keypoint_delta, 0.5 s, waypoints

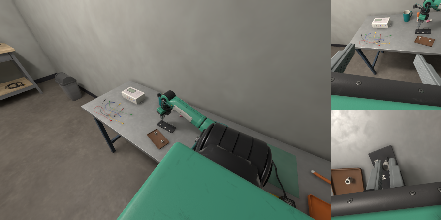R -18 651 662, -18 96 19, 72 0 69, 13. L -441 223 130, 23 37 90, 85 37 -37, 110. Camera 727, 0 66 75, 100 0 0

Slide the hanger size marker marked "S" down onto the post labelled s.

R496511503508501509490500492 L500500500500500500500500500
